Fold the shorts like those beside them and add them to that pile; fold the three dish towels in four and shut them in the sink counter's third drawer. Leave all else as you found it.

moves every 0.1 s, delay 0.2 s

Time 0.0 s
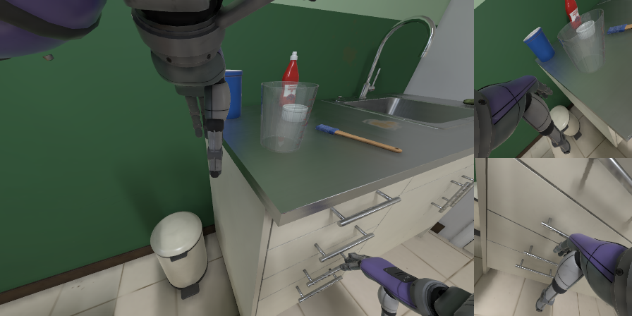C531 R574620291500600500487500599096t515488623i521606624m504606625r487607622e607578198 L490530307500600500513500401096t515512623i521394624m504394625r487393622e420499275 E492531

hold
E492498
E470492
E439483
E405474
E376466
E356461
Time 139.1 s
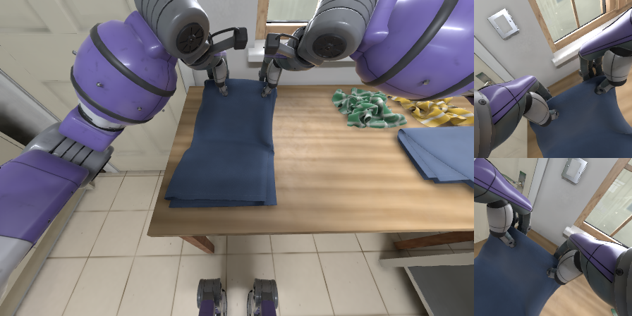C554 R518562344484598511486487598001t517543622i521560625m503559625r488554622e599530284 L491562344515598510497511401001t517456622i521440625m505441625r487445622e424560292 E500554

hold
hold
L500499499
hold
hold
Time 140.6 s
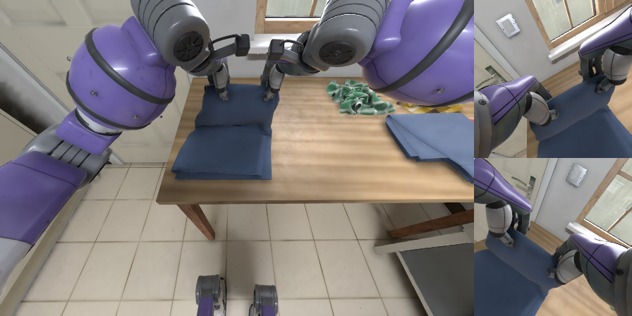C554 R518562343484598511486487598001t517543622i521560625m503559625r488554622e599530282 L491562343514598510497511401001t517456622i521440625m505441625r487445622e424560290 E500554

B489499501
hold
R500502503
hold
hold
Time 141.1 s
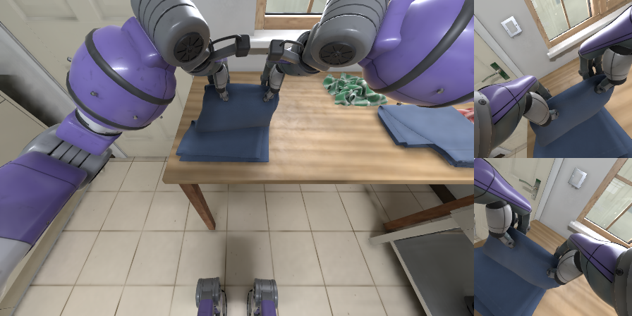C554 R518563343484598511486487598001t517543622i521560625m503559625r488554622e599530284 L491563343514598510497510401001t517456622i521440625m505441625r487445622e424560292 E500554

hold
hold
hold
hold
hold
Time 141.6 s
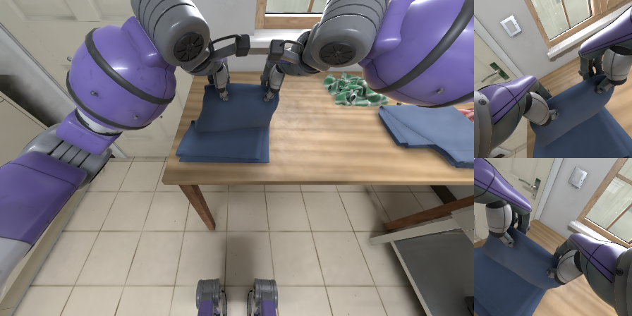C554 R518562343484598511486487598001t517543622i521560625m503559625r488554622e599530284 L491562343514598510497510401001t517456622i521440625m505441625r487445622e424560292 E500554

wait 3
R502507493 L502508493
R503515485 L503516486
R504519482 L504519482
R504519483 L504518483
R504521485498501499500 L504521484498501501500
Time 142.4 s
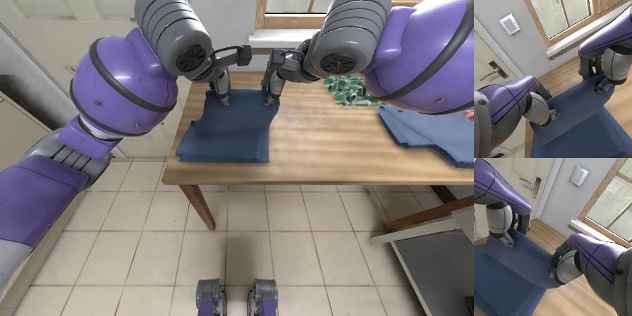C554 R519567339484598511486487598001t517543622i521560625m503559625r488554622e601533282 L492567339514598510497511401001t517456622i521440625m505441625r487445622e423564290 E500554

R504523487496502498500 L504523486497502501500
R503523488495503498500 L504523487497502501500
R503523488495503498500 L503523488496502501500
R503522489496502498500e500505499 L503522490496502502500
R502521492497501498500 L502521492496502502500
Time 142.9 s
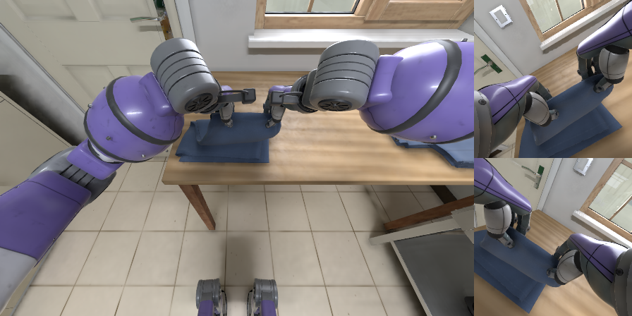C554 R521578331487599506489493599001t517543622i521560625m503559625r488554622e602538280 L494578331513599506494507400001t517456622i521440625m505441625r487445622e423571285 E500554

R502521494496501498500 L502521493497501501500
R501521494496501499500 L501520494497501501500
R501516496i499483493 L501516496
R501512497 L501512498e497502497
R500509499 L500510499
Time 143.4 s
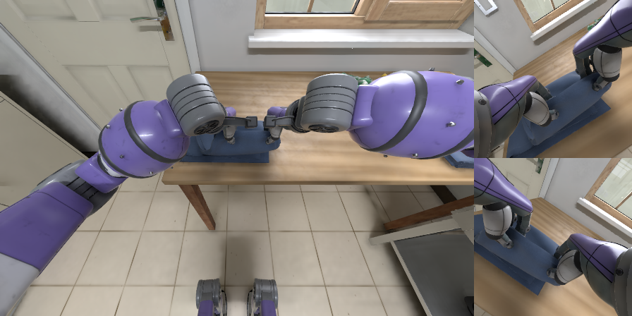C554 R522589327489599500491499600001t517543622i521560625m503559625r488554622e602541279 L495589327511599500491501400001t517456622i521440625m505441625r487445622e422575282 E500554

R500509499 L499509499
R500506499 L499506499
hold
L500500500
hold
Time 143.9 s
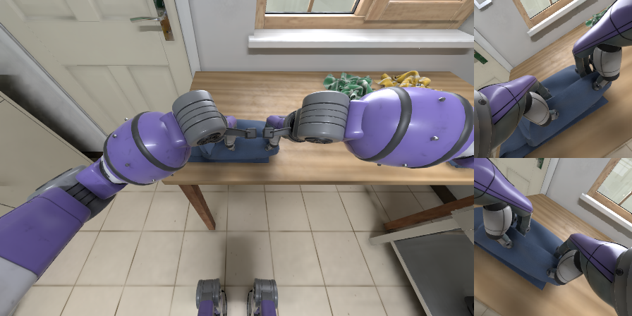C554 R522593326489599500491499600001t517543622i522560625m503559625r488554622e602543279 L495593326511599500491500400001t517456622i521440625m505441625r487445622e421576281 E500554

R500498502 L500497502
R499484513 L499484513
R497469525e491482512 L498469524
R497461531e489477514 L497461530
R497462532 L497461532
R497465538 L497465538
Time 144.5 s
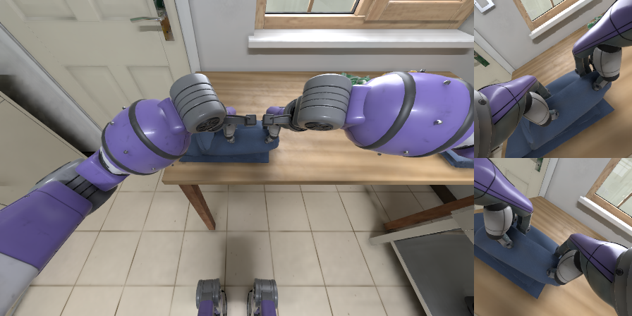C554 R521585333489599500491499600001t517543622i522560625m503559625r488554622e600537283 L494585333511599499492500400001t517456622i521440625m505441625r487445622e424570286 E500554

R497469545 L497469543
R497473548 L497473546
R497476547e476486517 L497474546
R498484541 L497482539
R498492535 L497490534
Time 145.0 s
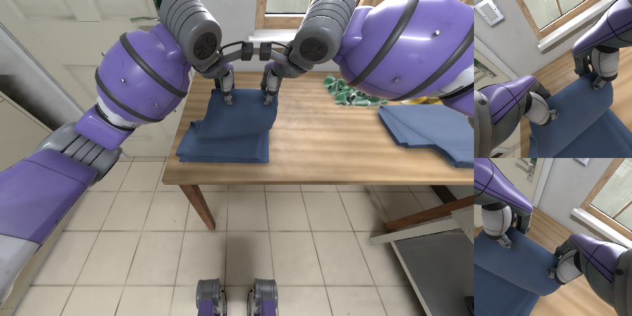C554 R520568355489599499491500600001t517543622i522560625m503559625r488554622e589530291 L493568354511599499491500400001t517456622i521440625m505441625r487445622e431556296 E500554

R498497532 L498496532
R499499531 L499498530
R500504521 L499503520
R500508507 L500507507
R501509489 L500508489e491508496
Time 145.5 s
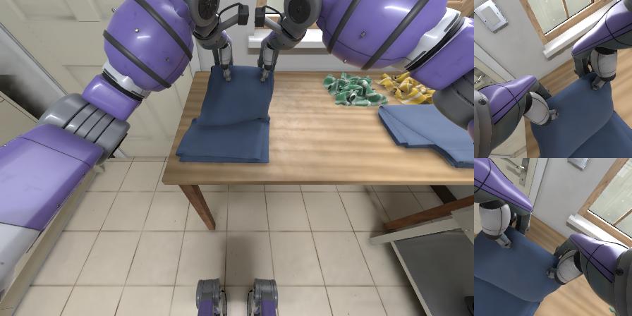C554 R519565373489599499491500600001t517543622i522560625m503559625r488554622e579529297 L492564372511599499491500400001t517456622i521440625m505441625r487445622e437549300 E500554

R502507474 L501507475e485511494
R502506467 L502506468
R502507465e521501488 L502507466
R503512464e521502487 L502512464
R503516463 L502517463
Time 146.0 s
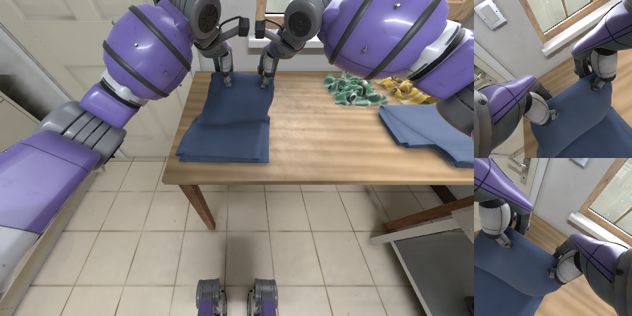C554 R519568364489599500491499600001t517543622i522560625m503559625r488554622e587531292 L492567362511599500491501400001t517456622i521440625m505441625r487445622e431555296 E500554

R503520460 L503521461
R503519462 L503520463
R503522467 L502523468
R502522474 L502523475
R501523478 L502524478
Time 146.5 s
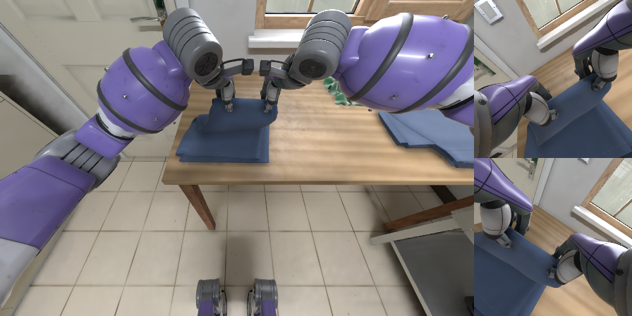C554 R521578344489599501491498600001t517543622i522560625m503559625r488554622e597536285 L494577343511599500491501400000t517456622i521440625m505441625r487445622e425566289 E500554

R502523479e506507493 L502523479
R501520484 L501520485
R501516490 L501517491
R501515493 L501516494
R501514494 L501515495
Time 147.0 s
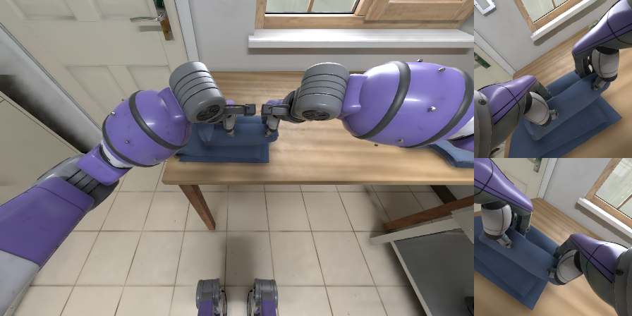C554 R521590333489599500491499600001t517543622i522560625m503559625r488554622e600541282 L495589333511599500492501400000t517456622i521440625m505441625r487445622e423573284 E500554

R500508496 L500509496
R500503499
L500500500
hold
hold
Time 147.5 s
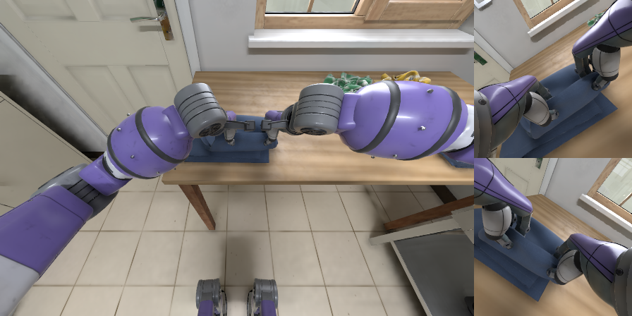C554 R522593332489599500491499600001t517543622i522560625m503559625r488554622e601543281 L495593331511599500491501400000t517456622i521440625m505441625r487445622e422575281 E500554

L500500500
R500501499 L500502499
R500504497 L500505497
R500505497499500500500t501520491i498484494m501492497 L500505497499500500500t500486494i499514495m500505498e498499500
R500503500498500500500t499509497i498490497m501495499r500501500 L500502500497500500500t500490496i499511496m500504498
R500500503496500499500t498494501i499500499m501502500r500507500 L500500503496500500500t500492497i499510497m500503499
R500499503496500499500t498489502i500503500m500503500r500508499 L500500504496500501500t499500500i500505499m500501500r500497500
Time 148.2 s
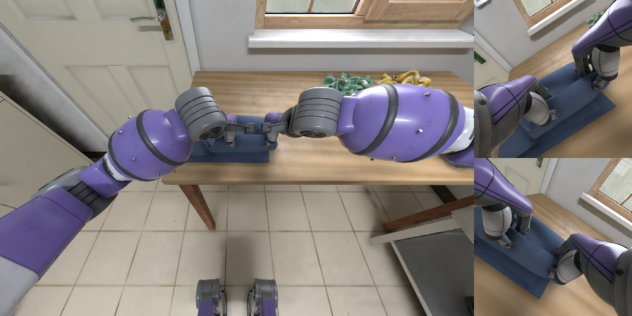C554 R522595331489599499491500600002t517543622i521559625m504559625r488554622e601543281 L495595330511599499491500400001t517456622i521440625m504441625r487445622e422575282 E500554

R499500503496500500500t498488501i500504500m500505499r500508499 L500500504496500501500t498511502i500498500m500496500r500492500
R500500503496501500500t498487501i500507501m500507500r500507500 L500499503496500500500t498515502i500494500m500494500r501492499
R500500504496500500500t499494500i500504500m500505500r500504500 L500500503496500500500i500495500m500495500r500493500
R499500504496500499500t500494500i500506500m500506500r500506500 L500500503496500500500t499512501i500492500m500493501r500491500
R499500504496500499500t501498500 L500500504496500501500t500505500i500496500m500497500r500495500
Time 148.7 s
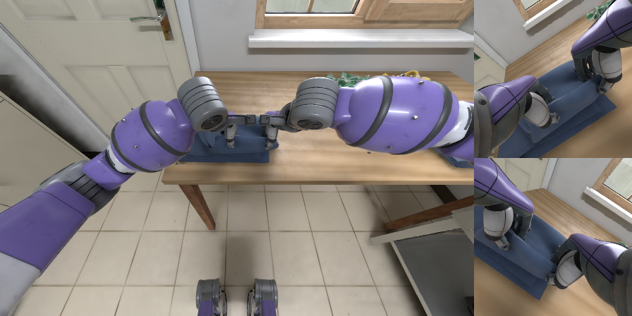C554 R521595332490599492491507599023t515527624i521565625m504565625r487565621e599542283 L495595332510599491491492401017t515468624i521437625m504436625r488438621e424574284 E500554

R499499503496500500500t500494500i500507500m500506500r500507500 L500500504496500501500t500507500i500492500m500492500r500492500
R500499503496500500500t500497500i500504500m500504500r500504500 L500500503496500500500t500502500i500497500m500497500r500497500
R500500503496500500500t500493500i500508500m500507500r500507500 L501500503496500500500t500507500i500493500m500492500r500492500
R500500503496500500500t500496500i500504500m500504500r500503500 L500500503496500500500t500504500i500497500m500497500r500497500
R500500504496500499500t500492500i500508500m500508500r500508500 L500500504496500500500t500508500i500492500m500492500r500492500
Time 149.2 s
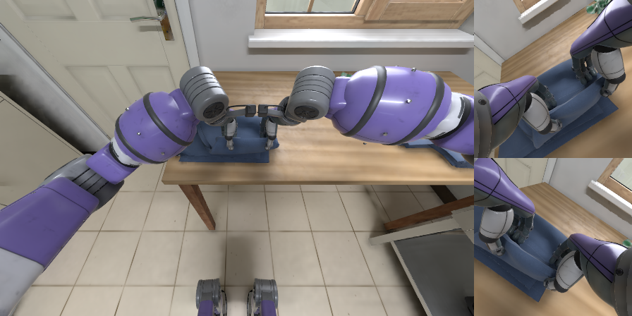C554 R521595334491598484491515598037t515521624i521572625m504573625r487573621e597541285 L495595333509598483491484402034t515478624i521428625m504428625r487428622e426572285 E500554

R500500503497500499500 L500500503t500507500i500493500m500493500r500494500
L500500501499500501500
Lm500498500
Lr500499500
R499500500
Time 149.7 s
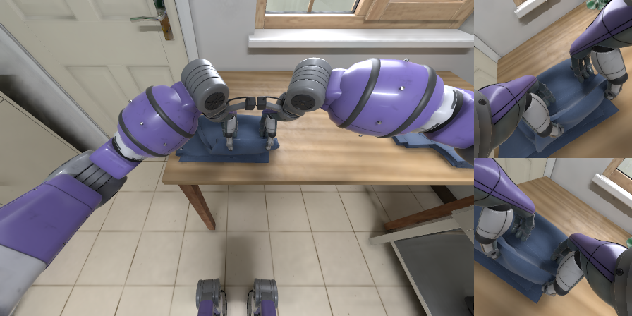C554 R521595335491597479491520598054t515513624i521581625m504581625r487582621e595541286 L495595334509597479491479403053t515487624i521419625m504419625r487419621e427572287 E500554

hold
R500500502499500501500 L500500502499499499500
R501500505498501502500 L498499505498499498500
R501500507498501502500 L497499507498499497500
R500500507498501503500e499497501 L497499508498499497500
R500501506498501503500 L498501506498499498500
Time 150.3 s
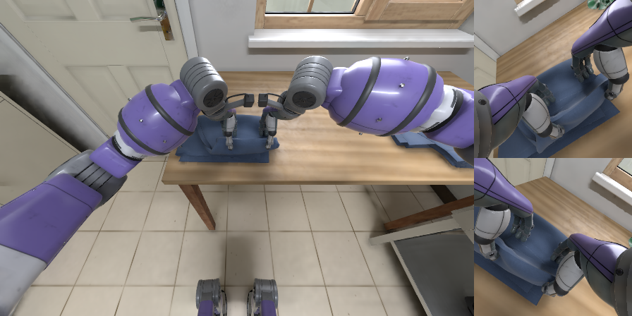C554 R521594336489597477491522597054t515513624i521581625m504582625r487582621e595541286 L494594336512597477492478403054t515488624i521419625m504419625r487418621e427571287 E500554

R500503503 L499503503499500499500
R500504498 L500504498
R500502493 L499502492
R501501489 L499501488
R501500487 L499501488
